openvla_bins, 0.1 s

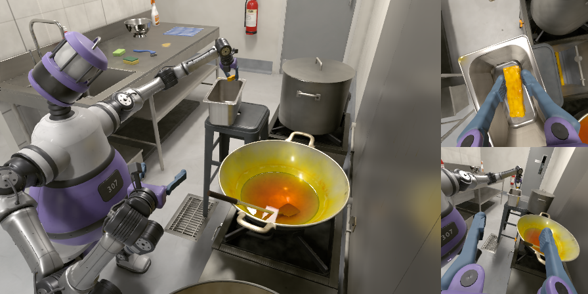R -158 69 806, 19 -46 87, 98 15 -14, 100. L 68 -383 1623, 26 50 83, 94 8 -34, 26. Camera 1172, -1 -82 -57

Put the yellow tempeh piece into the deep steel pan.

128 128 128 128 128 128 255 126 125 134 127 125 127 62
